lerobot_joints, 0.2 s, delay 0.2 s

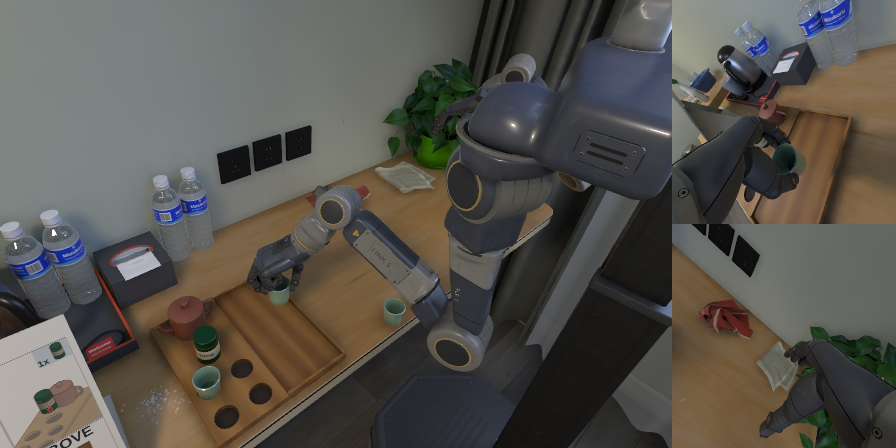R joints 82 43 -66 129 44 -97 17, 394 -295 983, 0 0 -100, 100 0 0, 96, tips 15 -12 123, 21 106 124, 4 106 125, -13 107 122, -28 104 102. L joints -23 -1 35 120 -19 -88 30, 394 330 862, 0 -1 -100, -69 -72 1, 37, tips 15 -19 124, 24 -71 125, 6 -72 125, -10 -42 56, -22 -41 51. Torso joints 586. Base. Camera -76 690 1472, 53 -59 -61, -72 -69 4
{"right_j1.pos": 82.5, "right_j2.pos": 43.3, "right_j3.pos": -66.4, "right_j4.pos": 128.9, "right_j5.pos": 43.9, "right_j6.pos": -97.2, "right_j7.pos": 17.3, "right_grip.pos": 100, "right_thumb_x.pos": 15.0, "right_thumb_y.pos": -12.0, "right_thumb_z.pos": 123.1, "right_index_x.pos": 21.1, "right_index_y.pos": 105.6, "right_index_z.pos": 124.2, "right_middle_x.pos": 3.9, "right_middle_y.pos": 106.3, "right_middle_z.pos": 125.3, "right_ring_x.pos": -12.5, "right_ring_y.pos": 106.7, "right_ring_z.pos": 121.6, "right_little_x.pos": -28.2, "right_little_y.pos": 104.3, "right_little_z.pos": 102.2, "left_j1.pos": -23.2, "left_j2.pos": -0.8, "left_j3.pos": 35.5, "left_j4.pos": 119.8, "left_j5.pos": -19.0, "left_j6.pos": -87.5, "left_j7.pos": 29.8, "left_grip.pos": 39, "left_thumb_x.pos": 14.8, "left_thumb_y.pos": -19.3, "left_thumb_z.pos": 124.2, "left_index_x.pos": 23.8, "left_index_y.pos": -71.4, "left_index_z.pos": 125.1, "left_middle_x.pos": 5.9, "left_middle_y.pos": -71.8, "left_middle_z.pos": 125.0, "left_ring_x.pos": -10.5, "left_ring_y.pos": -42.5, "left_ring_z.pos": 56.1, "left_little_x.pos": -22.2, "left_little_y.pos": -41.5, "left_little_z.pos": 50.8, "t1.pos": 585.9, "forward.pos": 0.0, "left.pos": 0.0, "turn_left.pos": 0.0}

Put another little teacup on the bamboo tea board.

{"right_j1.pos": 82.5, "right_j2.pos": 43.2, "right_j3.pos": -66.4, "right_j4.pos": 128.9, "right_j5.pos": 44.0, "right_j6.pos": -97.3, "right_j7.pos": 17.3, "right_grip.pos": 100, "right_thumb_x.pos": 14.9, "right_thumb_y.pos": -12.0, "right_thumb_z.pos": 123.1, "right_index_x.pos": 21.1, "right_index_y.pos": 105.6, "right_index_z.pos": 124.3, "right_middle_x.pos": 3.9, "right_middle_y.pos": 106.3, "right_middle_z.pos": 125.3, "right_ring_x.pos": -12.6, "right_ring_y.pos": 106.7, "right_ring_z.pos": 121.6, "right_little_x.pos": -28.2, "right_little_y.pos": 104.3, "right_little_z.pos": 102.2, "left_j1.pos": -10.5, "left_j2.pos": 4.2, "left_j3.pos": 45.6, "left_j4.pos": 116.0, "left_j5.pos": -13.0, "left_j6.pos": -83.0, "left_j7.pos": 14.4, "left_grip.pos": 24, "left_thumb_x.pos": 17.7, "left_thumb_y.pos": -48.3, "left_thumb_z.pos": 116.2, "left_index_x.pos": 21.8, "left_index_y.pos": -56.2, "left_index_z.pos": 121.3, "left_middle_x.pos": 6.0, "left_middle_y.pos": -57.5, "left_middle_z.pos": 120.1, "left_ring_x.pos": -10.7, "left_ring_y.pos": -42.7, "left_ring_z.pos": 55.9, "left_little_x.pos": -21.7, "left_little_y.pos": -41.5, "left_little_z.pos": 51.1, "t1.pos": 585.9, "forward.pos": 0.0, "left.pos": 0.1, "turn_left.pos": 0.0}
